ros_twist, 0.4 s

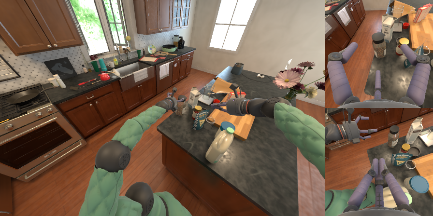R 565 150 420, 19 82 -54, 95 0 33, 4. L 592 421 310, 90 22 -38, 36 -87 35, 102. Camera 36 58 811, 55 50 -67, 67 -74 0

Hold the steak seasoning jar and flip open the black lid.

right_twist: {linear: {x: 0.011, y: 0.036, z: -0.014}, angular: {x: -0.07, y: -0.01, z: -0.02}}
right_gripper: {position: 0.007}
left_twist: {linear: {x: 0.038, y: 0.002, z: -0.032}, angular: {x: -0.05, y: 0.05, z: 0.09}}
left_gripper: {position: 0.102}
